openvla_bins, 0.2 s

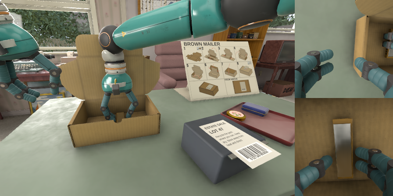R -91 60 430, 1 93 38, -97 9 -20, 34, tips 0 -26 145, 12 25 147, -12 25 147. L -262 -16 316, 12 81 57, 96 -24 15, 32, tips 0 25 145, 12 -24 146, -12 -24 147. Base. Camera 248, 0 -92 -39

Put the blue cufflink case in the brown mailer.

133 108 120 128 127 128 79 128 127 128 128 129 128 128 129 128 128 128 128 128 128 128 65 128 128 128 128 128 128 128 128 128 128 128 128
